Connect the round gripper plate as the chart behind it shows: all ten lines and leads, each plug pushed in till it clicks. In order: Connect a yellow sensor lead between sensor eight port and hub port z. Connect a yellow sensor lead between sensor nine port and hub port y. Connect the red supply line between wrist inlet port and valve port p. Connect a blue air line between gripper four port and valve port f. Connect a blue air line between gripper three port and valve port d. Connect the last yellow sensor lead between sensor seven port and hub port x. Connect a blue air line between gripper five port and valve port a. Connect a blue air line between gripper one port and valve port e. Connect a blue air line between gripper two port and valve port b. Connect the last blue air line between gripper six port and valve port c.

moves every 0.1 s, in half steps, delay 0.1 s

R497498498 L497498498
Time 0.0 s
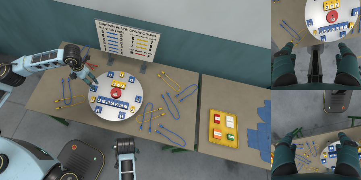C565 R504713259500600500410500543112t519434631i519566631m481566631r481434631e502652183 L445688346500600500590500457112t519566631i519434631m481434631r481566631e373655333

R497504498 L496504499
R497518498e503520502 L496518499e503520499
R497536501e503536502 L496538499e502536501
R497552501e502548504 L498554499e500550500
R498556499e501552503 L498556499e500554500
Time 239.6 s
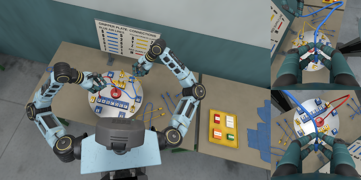C565 R518699369459590483431481570000t519495631i519511631m481512630r481490630e591681330 L474687335563577509503509400001t518507631i519490631m481490631r481512631e393700306

R483526556484514509500 L604556426484532492500
R484530559482518512500 L604562428485530487500
R486536560479522517500 L603568434484526482500
R488544560475526526500 L596576444484520474500
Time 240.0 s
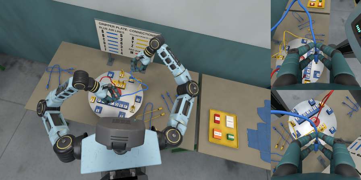C565 R515704380451584477439486578000t519495631i519511631m481512631r481490630e585684334 L493698322568573490486500401001t518507631i519490631m481490631r481512631e401708310

R492552558468530536500 L586580459484514467500
R500558550466534547500 L562580484488502458500
R506564538466536554500 L537576510492490451500
R513564523469536559500e534580472 L506570533498478446500
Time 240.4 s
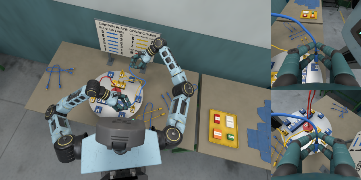C565 R514714389427563473458490590000t519495631i519511631m481512631r481490630e583694334 L505711319582554482481495402000t518506631i519490631m481490631r481512631e403724302

R518566512474536562500e544586460 L485566550502470443500
R521568505479536566500 L474566560507466444500
R519572501481536567500 L472570563510466446500
R514582500485534565500 L476580564513466449500
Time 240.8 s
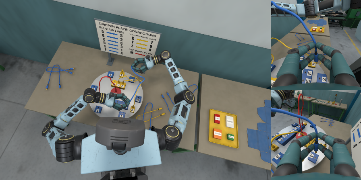C565 R517725391405527484482492598000t519495631i519511631m481512631r481490630e590710326 L503721328597523498498501400000t518506631i519490631m481490631r481512631e399737279

R510592500488532560500e486604447 L479590559513468453500
R501592498494524542500e464590461 L490592539509476470500
R495584497e456562480 L500586522
R492564494e462534496 L504566505502494497500
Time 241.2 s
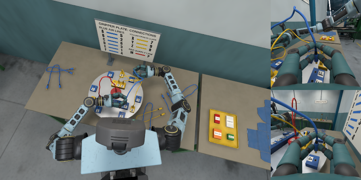C565 R517740392400499498498494600000t519495631i519511631m481512631r481490630e586725319 L501736337599502513513505401000t519506631i519490631m481490631r481512631e406745265

R493544496e473516504 L502546501
R497522498e487506505 L501524498
hold
R499500497 L499502497
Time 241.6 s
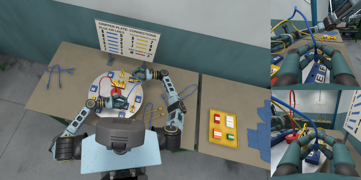C565 R517746392400499499499495600000t519495631i519511631m481512631r481490630e583727319 L502742337599502514514505401000t519506631i519490631m481490631r481512631e408746264

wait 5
L498498499
hold
hold
hold
R500506500 L494508498501500498500
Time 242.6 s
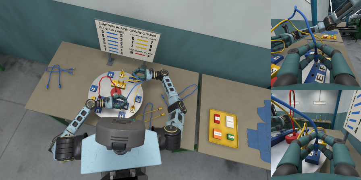C565 R517746391400499499499494600000t519495631i519512631m481512631r481490630e584727319 L501742337599502514514505401000t519506631i519490631m481490631r481512631e408746264

R500514500501500503500 L492516497
R497518501 L497520498499500497500
R491514499 L503516499
R491510499 L507514500
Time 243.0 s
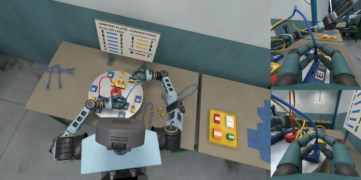C565 R516748392400498499499494600000t519495631i519512631m481512631r481490630e581727320 L501745337599501514514505401000t519506631i519490631m481490631r481512631e409747263

R489508498 L508510498
R492506497 L506506499
R497504498 L503504499
R498508499 L500508500
